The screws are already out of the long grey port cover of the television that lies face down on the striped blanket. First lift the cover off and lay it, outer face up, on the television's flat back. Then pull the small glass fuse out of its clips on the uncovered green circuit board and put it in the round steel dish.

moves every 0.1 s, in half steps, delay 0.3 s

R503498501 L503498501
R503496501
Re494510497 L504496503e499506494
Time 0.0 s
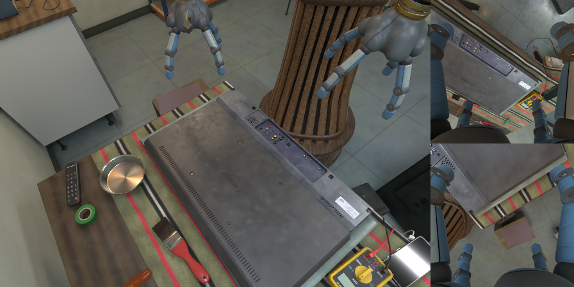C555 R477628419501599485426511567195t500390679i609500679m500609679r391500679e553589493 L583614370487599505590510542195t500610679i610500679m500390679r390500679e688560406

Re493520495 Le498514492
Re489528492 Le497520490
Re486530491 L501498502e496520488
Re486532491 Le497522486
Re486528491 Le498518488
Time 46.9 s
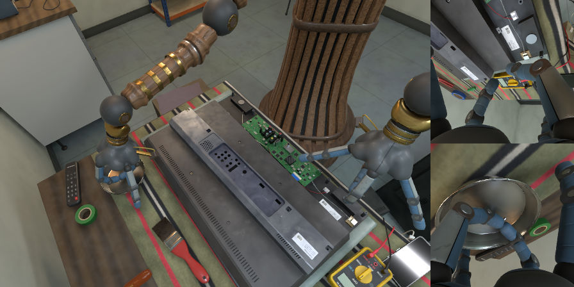C555 R408686342472593475431462438000t500490662i616500677m500508662r380500676e499602435 L579654313476592470559539571025t500522679i646500658m500477679r354500658e680607393

Ri520500488m500510501r481500487
Ri516500490r484500488
Ri513500491r490500492
Ri510500492r493500494
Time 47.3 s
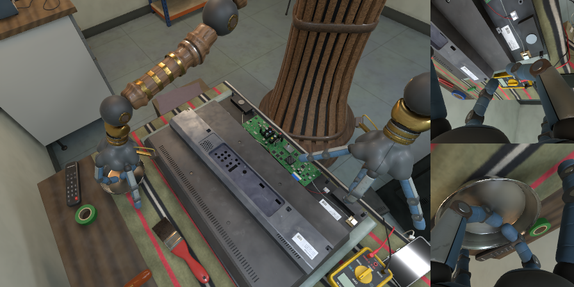C555 R408686342472593475431462438008t500485662i622500674m500513662r374500673e499602435 L579654313476592470559539571025t500522679i646500658m500477679r354500658e680607393

R505488504t500499501i507500494r495500496
R505472504
R506452506t500499501i502500498
R507436505
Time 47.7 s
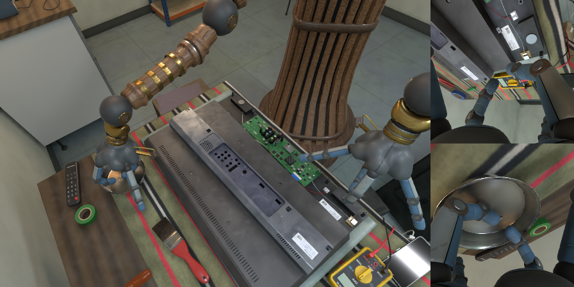C555 R408686342472593475431462438019t500481662i642500661m500520663r358500661e499602435 L579654313476592470559539571025t500522679i646500658m500477679r354500658e680607393

R513428511
R523426522498500501500
R536424533
R547426541498500501500
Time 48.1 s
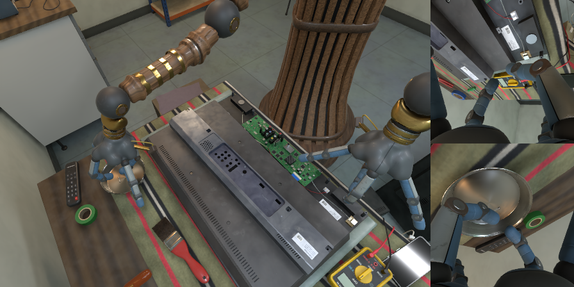C555 R409677342472593475432462438020t500480663i645500658m500520663r354500658e500605437 L579654313476592470559539571025t500522679i646500658m500477679r354500658e680607393

R549428546
R549434544499500503500
R540446537
R530462527
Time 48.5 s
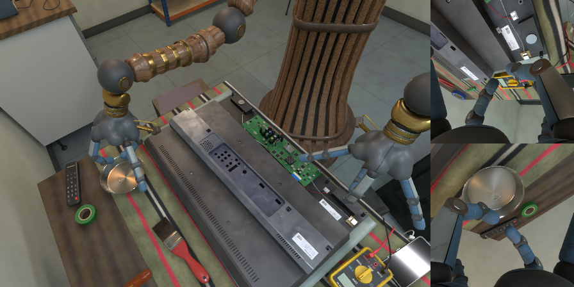C555 R416661349471592473432460438020t500480663i645500658m500520663r354500658e506616444 L579654313476592470559538571025t500522679i646500658m500477679r354500658e680607393

R517476516
hold
hold
hold
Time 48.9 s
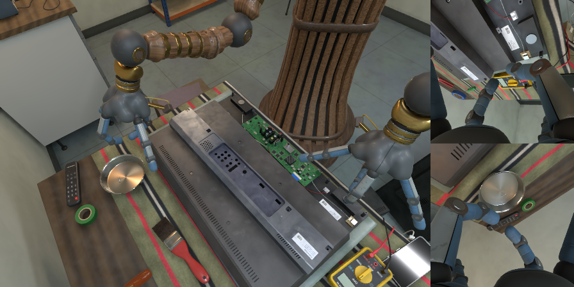C555 R424649357469591472433459439020t500480663i646500658m500520663r354500658e512623449 L579654313476592470559539571025t500522679i646500658m500477679r354500658e680607393

hold
R504496503
hold
hold
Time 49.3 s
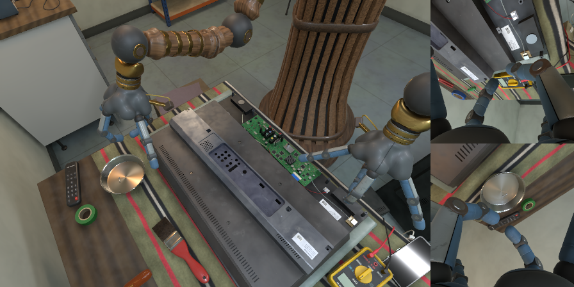C555 R425649357470591473432459438020t500480663i646500658m500520663r354500658e512623449 L579654313476592470559539571025t500522679i646500658m500477679r354500658e680607393

hold
hold
hold
hold
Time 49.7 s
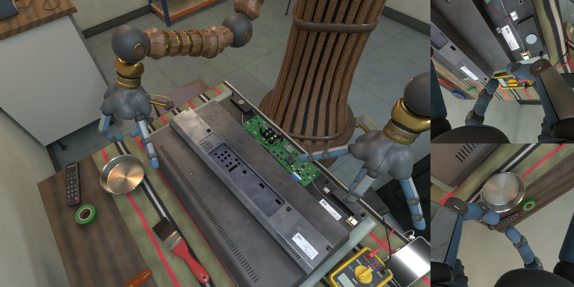C555 R425649357470591473432459438020t500480663i646500658m500520663r354500658e512623449 L579654313476592470559539571025t500522679i646500658m500477679r354500658e680607393

hold
hold
hold
hold
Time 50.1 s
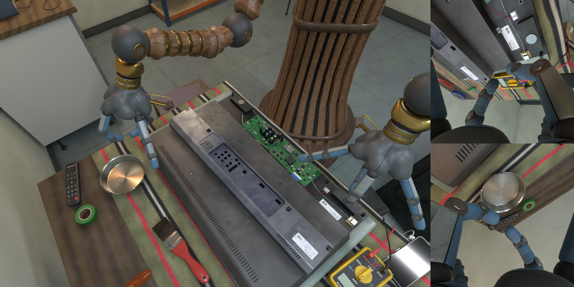C555 R425649357470591473432459438020t500480663i646500658m500520663r354500658e512623449 L579654313476592470559539571025t500522679i646500658m500477679r354500658e680607393

hold
hold
hold
hold
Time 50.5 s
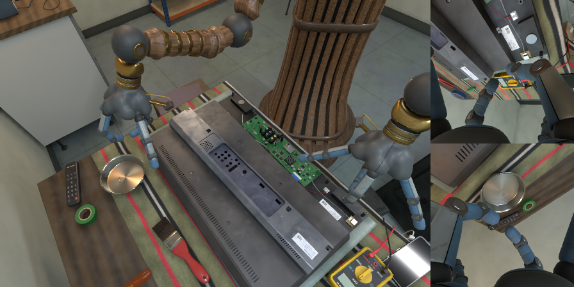C555 R425649357470591473432459438020t500480663i646500658m500520663r354500658e512623449 L579654313476592470559539571025t500522679i646500658m500477679r354500658e680607393

hold
hold
hold
hold
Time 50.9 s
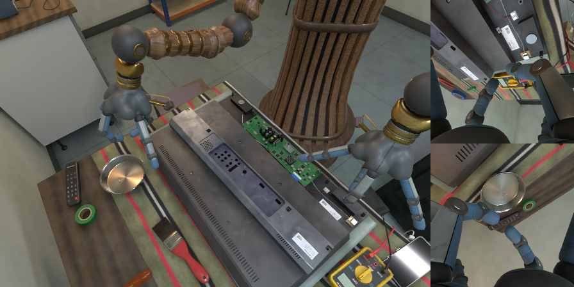C555 R425649357470591473432459438020t500480663i646500658m500520663r354500658e512623449 L579654313476592470559539571025t500522679i646500658m500477679r354500658e680607393

done
